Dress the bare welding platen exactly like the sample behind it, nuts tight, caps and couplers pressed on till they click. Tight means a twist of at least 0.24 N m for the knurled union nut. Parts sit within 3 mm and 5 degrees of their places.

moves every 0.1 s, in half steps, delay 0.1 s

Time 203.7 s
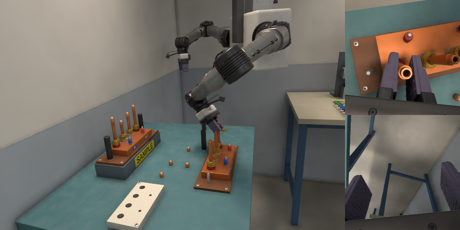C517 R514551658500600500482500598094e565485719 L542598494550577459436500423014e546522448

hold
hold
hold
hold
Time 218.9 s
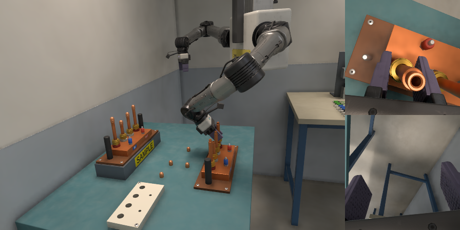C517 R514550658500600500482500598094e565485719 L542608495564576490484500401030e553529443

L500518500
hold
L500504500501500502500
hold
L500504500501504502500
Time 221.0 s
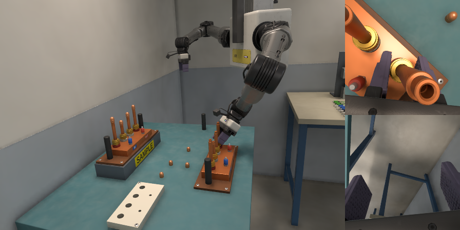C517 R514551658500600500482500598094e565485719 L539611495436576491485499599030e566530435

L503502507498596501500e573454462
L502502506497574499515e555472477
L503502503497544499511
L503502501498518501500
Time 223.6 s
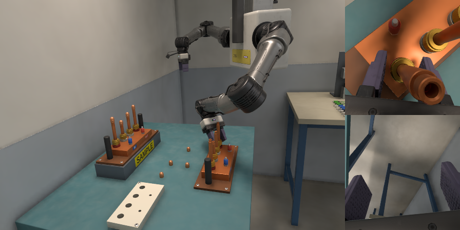C517 R514550658500600500482500598094e565485719 L542612494531576443412500453041e556547450

L502498504500388500480
L502500504500408500500
L501502502500446500500
L499502498501502502500e496492500
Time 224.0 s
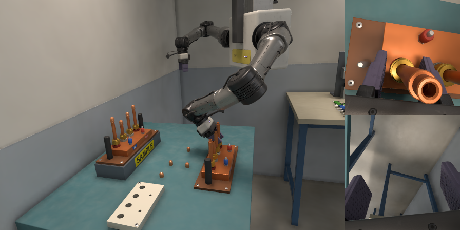C517 R514551658500600500482500598094e565485719 L542611495560576477465500406041e558540445

L497500499501552502500
L497500497500590500500
L496500495500612500500
L494500496500620500500e456486534
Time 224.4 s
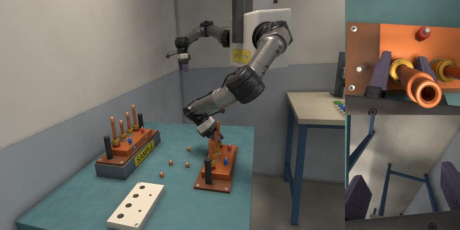C517 R514551658500600500482500598094e565485719 L542612495557577471455500411031e554539447

L493500499500620500500
L493500499500620500500
L492500501500620500500e472472516
L493500503500620500500e478468509
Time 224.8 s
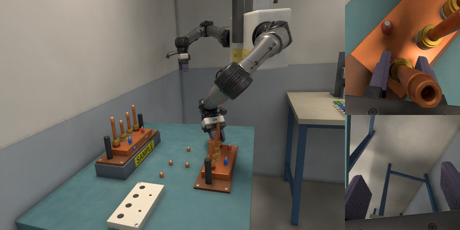C517 R514551658500600500482500598094e565485719 L541612494508577436401500486031e546536452

L493500503500620500500e515486479
L493502505500620500500e566506440
L496502506500618500500e604506412
L497502508500618500500e632492401
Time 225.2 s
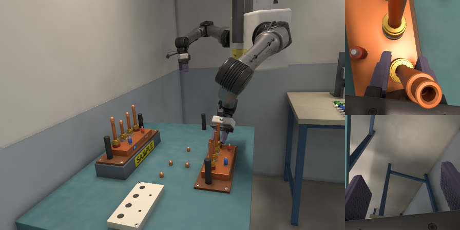C517 R514551658500600500482500598094e565485719 L540612494456577453426500567031e549532448

L499502509500618500500e648478404
L499500509498618501500e627456425
L501500508498610501500e585442449
L503500507498590501500e564456466
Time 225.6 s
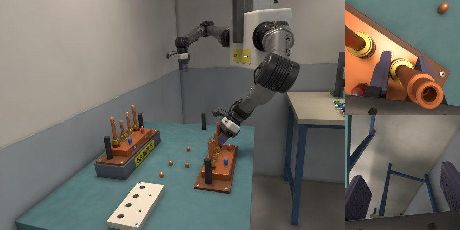C517 R514551658500600500482500598094e565484719 L539612495436576502502499600031e577528430

L504500505498564501514e547472478
L503500503498534501510
hold
hold
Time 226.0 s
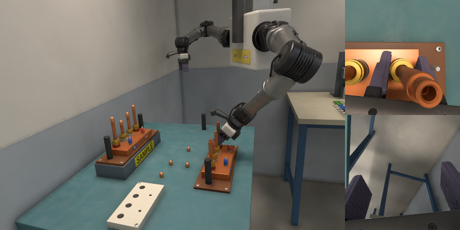C517 R514551658500600500482500598094e565485719 L539612496444576532549500587032e586521425

hold
L499500498500500500500
L500500500
hold
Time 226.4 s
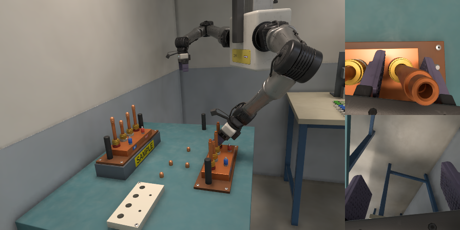C517 R514551658500600500482500598094e565485719 L539612496444576532549500587045e586521425

hold
hold
hold
L497500499500476500500e518526501
L497500499500446500500e526552504
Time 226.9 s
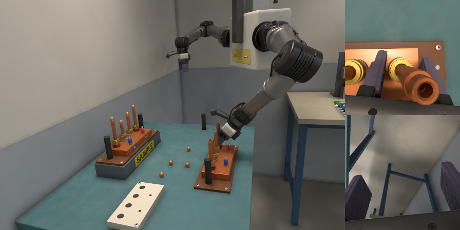C517 R514551658500600500482500598094e565485719 L539612496444576532549500587041e586521425

L501502497500418500500
L499500494500398500500
L497498493500386500500
L499500494500380500500
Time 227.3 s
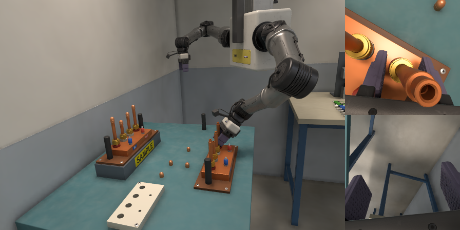C517 R514551658500600500482500598094e565485719 L539612495436577499497500600041e586534429

L505500496500380500500e439586567
L505500496498380501500e441572566
L505500496498390501500
L504500498499400498500e451530549
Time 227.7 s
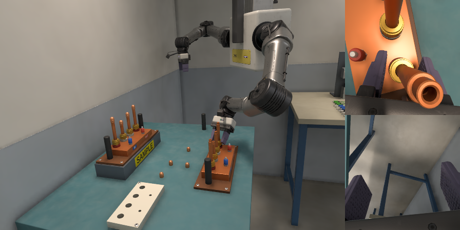C517 R514550658500600500482500598094e565485719 L540612494464577447416499555041e575551441

L506500499499402498500e421484538
L501496497498394501500e417466531
L503498497498384501500e440464517
L507500501499380498500e452454505
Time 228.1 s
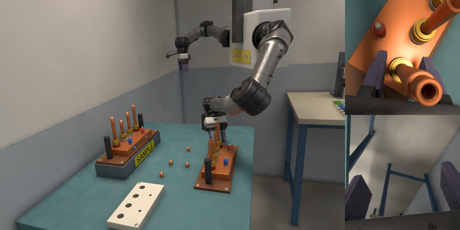C517 R514551658500600500482500598094e565485719 L541612494510577437401499483041e561551449

L506498504501380497500e456436495
L502498504500380500500e479438481
L502498504500386500480
L503500503500408500500
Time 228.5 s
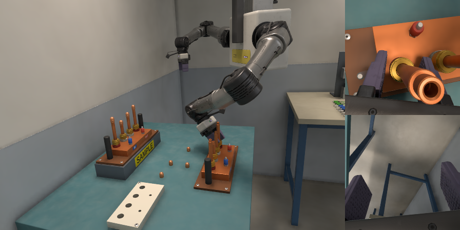C517 R514550658500600500482500598094e565485719 L542612495555576466448499414041e554541448

L503502501502446499500
L500500500501502502500
L497500497501552502500e471492519
L497500497500592500500
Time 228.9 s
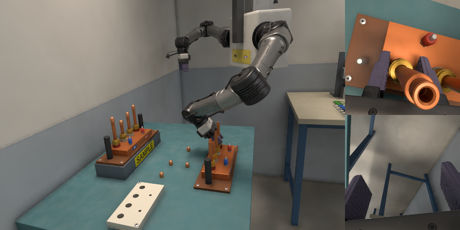C517 R514551658500600500482500598094e565485719 L543612495562576484475500403034e558540444

L494502496500612500500
L494502496500620500500e458488533
L493502499500620500500
L491502499500620500500
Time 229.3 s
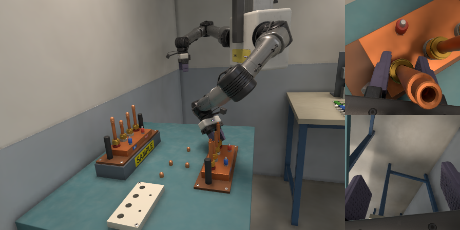C517 R514551658500600500482500598094e565484719 L542612494528577442410500456031e549538451

L492502501500620500500e471472514
L493502503500620500500e477466508
L493502505500620500500e514484477
L494502507501618497500e565504438
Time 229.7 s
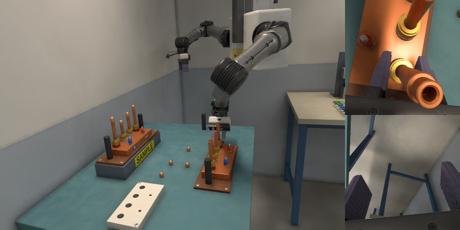C517 R514551658500600500482500598094e565485719 L540612493480576438405499530031e544532453

L497502508501618497500e604506412
L498502510500620500500e632492401
L499502509500620500500e647476405
L499502509498618501500e624454424
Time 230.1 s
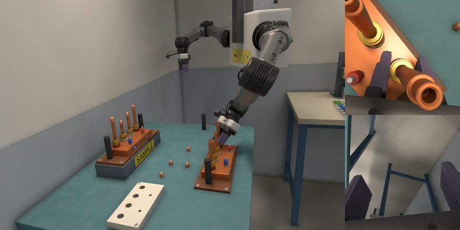C517 R514551658500600500482500598094e565484719 L539612495438577481470499596031e563532438

L503502507498610501500e585442449
L505502507498590501500e561452465
L504500505497566499515e549478482
L503500503497534499510
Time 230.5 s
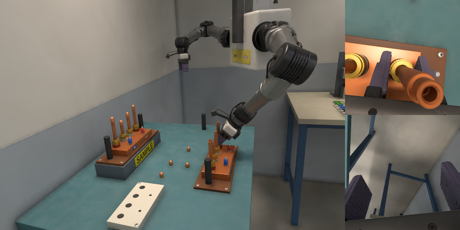C517 R514551658500600500482500598094e565485719 L539612496441576527541499591031e583522426

L503500501498512501500
hold
hold
hold
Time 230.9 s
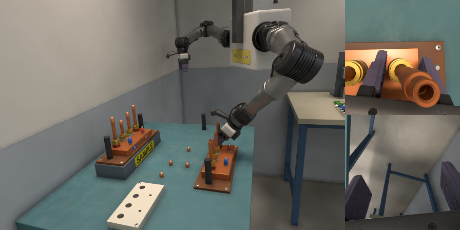C517 R514551658500600500482500598094e565485719 L539612496444576532550500587041e587521425

L500500500
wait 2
L499500498500474500500e513522501
L497500497500446500500e520548507
L501502497500418500500
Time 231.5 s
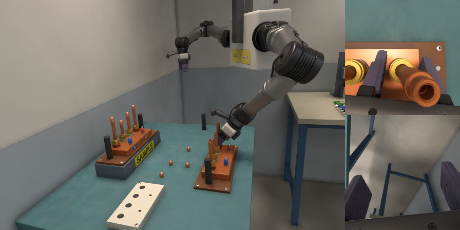C517 R514550658500600500482500598094e565484719 L539612496443576531548500588041e588523425

L500500496500398500500
L498500494500386500500
L499500494500382500500
L502500495500380500500e439586567
